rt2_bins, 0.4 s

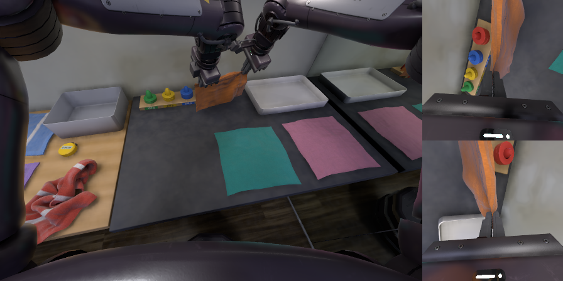R 730 -134 178, 48 17 -86, 77 40 50, 2. L 638 36 179, 47 18 -87, -77 -41 -50, 2. Base. Head 0 52. Camera 131 1 493, 61 0 -79, 0 -100 0

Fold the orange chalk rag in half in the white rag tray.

0 128 128 128 128 128 128 255 128 128 128 128 128 128 255 188 101 108 128 128
